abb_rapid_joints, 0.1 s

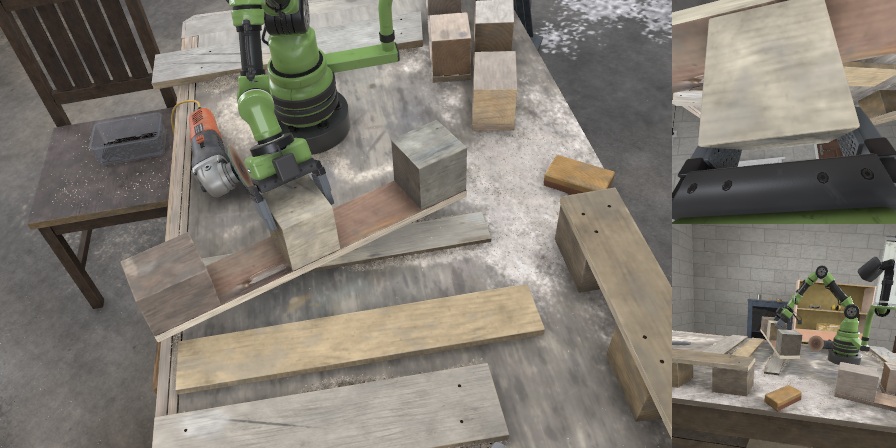R joints 11 38 109 72 20 71, 396 -27 164, 52 19 -83, -36 93 -1, 89. Camera 1136 49 921, -68 -2 -74, 11 99 -13
MoveAbsJ [11.2,37.6,108.6,71.9,19.8,70.8], vmax, fine, tool0;
g_MoveTo 88.9;

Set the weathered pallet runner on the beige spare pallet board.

MoveAbsJ [6.4,44.8,90.0,37.9,20.9,111.9], vmax, fine, tool0;
g_MoveTo 79.0;
